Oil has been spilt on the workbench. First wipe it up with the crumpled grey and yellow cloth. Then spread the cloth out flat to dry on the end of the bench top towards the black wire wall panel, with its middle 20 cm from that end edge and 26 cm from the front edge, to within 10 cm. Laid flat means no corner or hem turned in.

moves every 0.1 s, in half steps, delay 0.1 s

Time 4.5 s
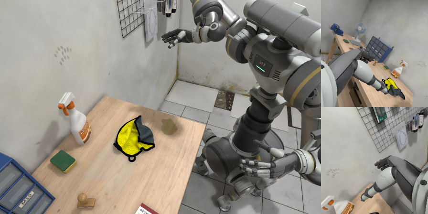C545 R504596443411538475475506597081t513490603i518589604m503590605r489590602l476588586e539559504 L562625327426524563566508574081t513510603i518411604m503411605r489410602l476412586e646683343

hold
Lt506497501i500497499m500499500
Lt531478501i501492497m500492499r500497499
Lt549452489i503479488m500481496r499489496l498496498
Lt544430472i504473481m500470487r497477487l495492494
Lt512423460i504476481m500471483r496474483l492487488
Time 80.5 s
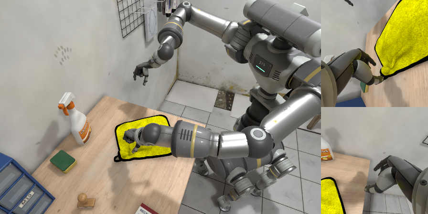C545 R471649445473591467423500563033t512508605i512571605m505536563r492534555l482533550e530592516 L469669362461591483540500408023t513486605i513436605m506463562r492466555l482467550e568619329

L586458457501492499500t500501500i500499500e579466423
L586462457501492499500t500504500i500496500e580468433
L585462456501492499500t500501500i500499500
L586462454501492499500t500503500i500497500
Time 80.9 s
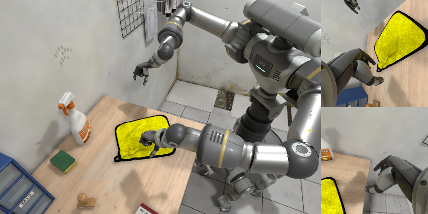C545 R470649445473591467423500563033t512508605i512571605m505536563r492534555l482533550e530592516 L487660352462591481546500411027t513488605i513434605m506463562r492466555l482467550e585611312

L585460456501492499500t500501500i500499500
L585460456500492497500t500503500i500497500
R500500500 L579464458499492499500
L550478475
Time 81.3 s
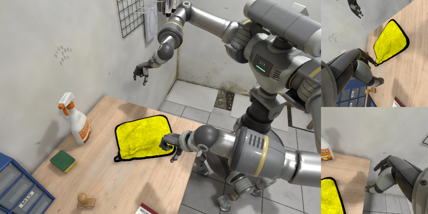C545 R471649445473591467423500563033t512508605i512571605m505536563r492534555l482533550e530592516 L506652342464591479552500414030t512490605i513431605m506463562r492466555l482467550e604607301

L517494492
hold
hold
R487524466t500501500i500498500
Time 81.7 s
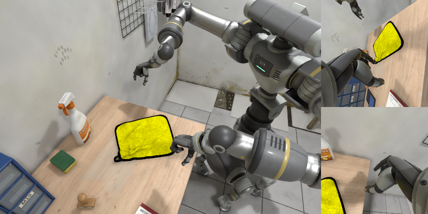C545 R470649445473591468423500563033t512508605i512571605m505536563r492534555l482533550e530592516 L512649338465591478553500415033t512492605i513429605m506463562r492466555l482467550e611606299

R472548430t501505500i501495500m500500499l501500499
R464562413t501515498i501484498m500500498r500500498l501500498
R463560414t500502500i500498500m500500499r500500501l501500500 Le500492500
R467558418t500501500i500499500r500500501
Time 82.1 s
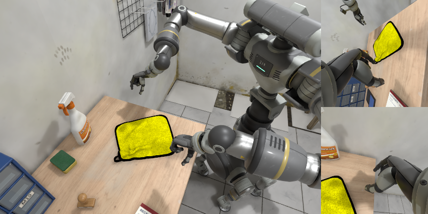C545 R465657433474591468423500563025t513513605i513565605m505536562r492534555l482533550e522594503 L512649338465591478553500415033t512492605i513429605m506463562r492466555l482467550e610606299

R468558417499502501500m500500501l500500501
R466560417i500501500
R466558417t500501500i500499500
R469556427t500505500i500496500r500500499
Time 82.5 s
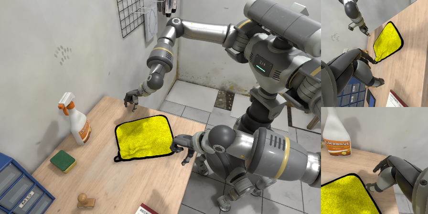C545 R458670415473591468423500564024t513514605i513564605m505536562r492534556l482533550e515601482 L512649338465591478553500415033t512492605i513429605m506463562r492466555l482467550e610605299

R475554438t500501500i500499500r499500500
R483554458r499500500
R491552479t500499500r500500501
R497546494
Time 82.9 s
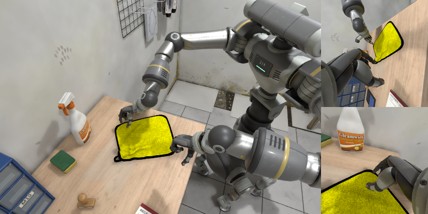C545 R452682401473591468423500564021t513516605i513562605m505536562r491533555l482533550e514610466 L512649338465591478553500415033t512492605i513429605m506463562r492466555l482467550e610605299

R500540500
R500528503
R498516507r500500499e500502500
R494506520
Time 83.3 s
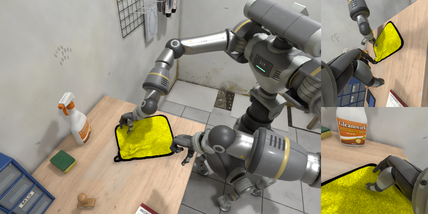C545 R452691401473591467423500564022t513516605i513563605m505536562r492533556l482533550e514616463 L512649338465591478553500415033t512492605i513429605m506463562r492466555l482467550e610605299

R489506532
R486504541
R486502543i499502501
R486492541t497501500
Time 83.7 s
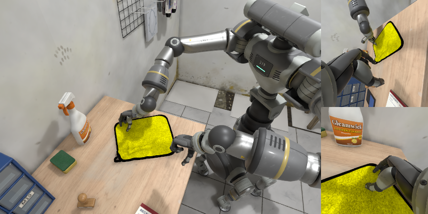C545 R450691406473590467423500564022t514515605i513562605m505536562r492533555l482533550e514615467 L512649338465591478553500415033t512492605i513429605m506463562r492466555l482467550e610605299

R489476532t497499499i499504500
R495450521
R500426514t500499500i500500499
R511420520t501498500i500501500
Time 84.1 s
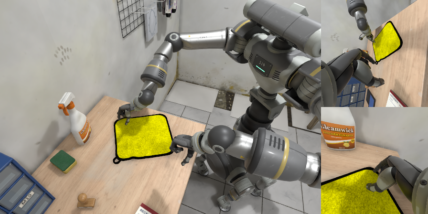C545 R448686413473590467423500564024t512514604i512565605m505536562r492533555l482533550e514611473 L512649338465591478553500415033t512492605i513429605m506463562r492466555l482467550e610605299

R522422535t501498500i500501500
R533426552t501497500i500503500
R541430563t500498500i500501500e522450581
R546434569t500497500i500503500e529454586
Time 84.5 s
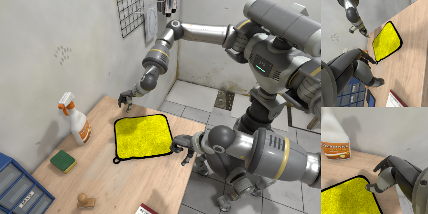C545 R452669420472590467423500564027t512512604i512566605m505536562r492533555l482533550e515601485 L512649338465591478553500415033t512492605i513429605m506463562r492466555l482467550e610605299

R546434569t500499500i500501500
R545434571t500497500i500503500
R542438565
R527462540
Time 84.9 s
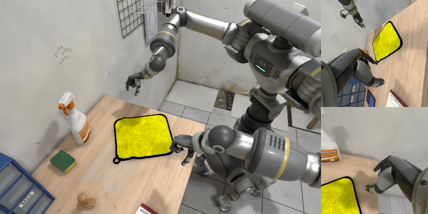C545 R462654435472590467423500564030t512510604i512569605m505536562r492533555l482533550e523593504 L512649338465591478553500415033t512492605i513429605m506463562r492466555l482467550e610605299

R510488513
hold
hold
hold
